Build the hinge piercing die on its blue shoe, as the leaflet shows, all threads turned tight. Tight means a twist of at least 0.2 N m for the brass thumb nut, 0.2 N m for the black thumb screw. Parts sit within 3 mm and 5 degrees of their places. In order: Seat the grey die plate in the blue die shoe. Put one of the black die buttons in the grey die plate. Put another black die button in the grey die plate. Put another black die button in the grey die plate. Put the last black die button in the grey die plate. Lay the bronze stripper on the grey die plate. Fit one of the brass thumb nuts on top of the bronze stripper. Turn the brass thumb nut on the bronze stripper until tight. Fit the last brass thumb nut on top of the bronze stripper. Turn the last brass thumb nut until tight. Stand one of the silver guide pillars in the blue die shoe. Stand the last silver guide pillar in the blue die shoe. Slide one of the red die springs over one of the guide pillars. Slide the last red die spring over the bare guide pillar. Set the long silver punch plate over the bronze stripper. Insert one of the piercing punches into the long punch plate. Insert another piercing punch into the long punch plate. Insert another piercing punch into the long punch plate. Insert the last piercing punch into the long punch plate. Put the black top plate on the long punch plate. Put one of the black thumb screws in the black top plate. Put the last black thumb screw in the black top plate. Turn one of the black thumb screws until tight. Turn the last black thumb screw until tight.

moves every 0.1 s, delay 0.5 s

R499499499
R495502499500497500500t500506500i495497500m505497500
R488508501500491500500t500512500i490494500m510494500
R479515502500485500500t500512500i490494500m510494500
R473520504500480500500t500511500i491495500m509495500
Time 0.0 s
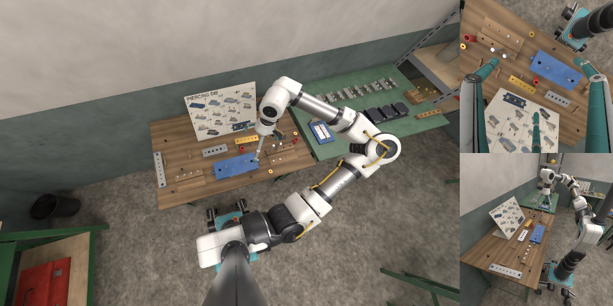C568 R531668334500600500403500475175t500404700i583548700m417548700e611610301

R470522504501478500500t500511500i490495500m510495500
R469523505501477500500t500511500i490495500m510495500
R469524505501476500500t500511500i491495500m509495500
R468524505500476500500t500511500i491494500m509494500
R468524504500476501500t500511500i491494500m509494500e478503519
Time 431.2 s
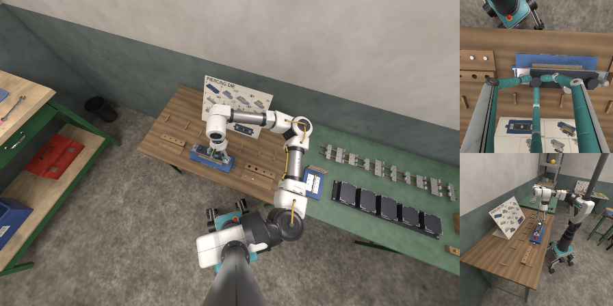C568 R482699331500600500460500592022t500482699i515508699m485508699e569642337

R499499499500567500500
R499499499500567500500e503492498
R499499499500567500500t500509497i488492496m512493496
R499499499500567500500t500510497i487491495m514492495
R499499499500567500500t500508497i488492496m512492496
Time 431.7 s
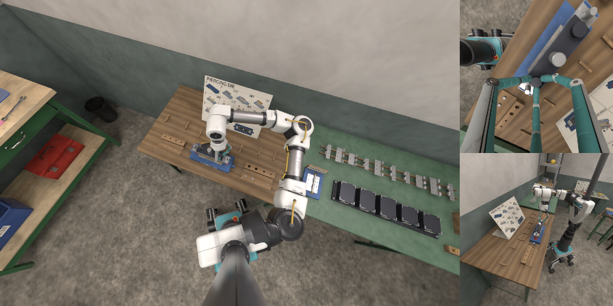C568 R482699332500600500545500589022t500482699i514509699m485508699e569641337

R499499499500567499500t500509497i486491495m514491495
R499499499500567499500t500511496i485490494m515490494
R498499499500567499500
R499499499500567500500e503493498
R499499499500567500500t500510497
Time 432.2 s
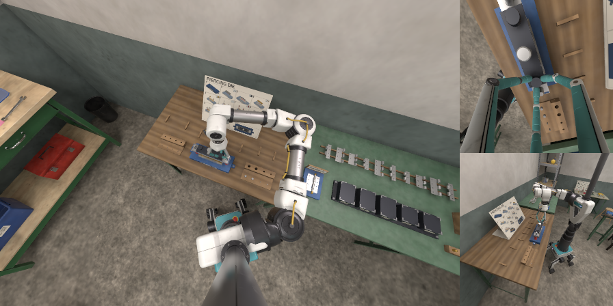C568 R482699332499600500600501505021t500483699i514509699m485509699e570638336

R499499499500567500500
R499499499500567500500
R499499499500567500500t500506498i489494496m510493496
R499499499500563500500t500505499i491495497m508494497e502493498
R499499499500544499500t500502499i497498499m503498499
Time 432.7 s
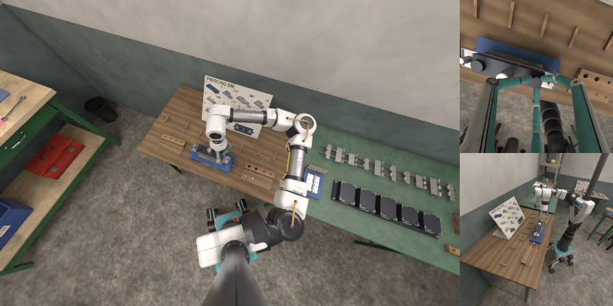C568 R482699332500600500568500427021t500483698i515509699m486509699e570635336

R499499499500522499500t500499500i500501500m499500500
R499499499500506500500i501501500m499501500
Rt500499500i501501500m498501500
Rt500498500i501501500m498501500
hold
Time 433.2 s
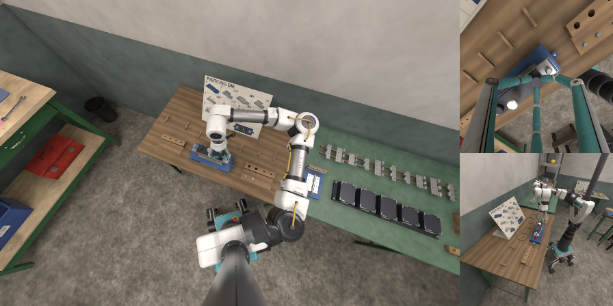C568 R482699331500600500481500402022t500483699i515509699m486509699e570632335

Rt500499500m499500500
Ri501501500m498500500
R500499499500488500500t500499501
R499499499501468500500i501501500
R499499499501449500500
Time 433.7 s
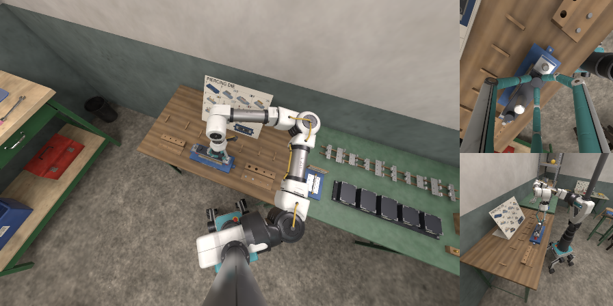C568 R482699331500600500470500405028t500480699i518510700m483511699e571631335

R499499499500438500500t500499500
R500499498500435499500e501508501
R500499499500434500500
R499499499501434500500
R499499499500434500500e503505500
R499499499500433500500
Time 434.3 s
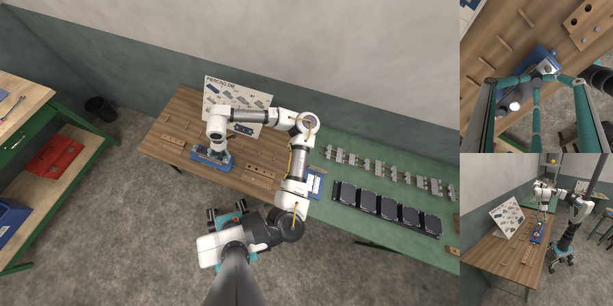C568 R482699331500600500507500400031t500478700i519511700m481511699e570633335

R499499498500433500500
R499499498500433500500
R499499499500434500500
R499499499500434500500
R500499499500434500500
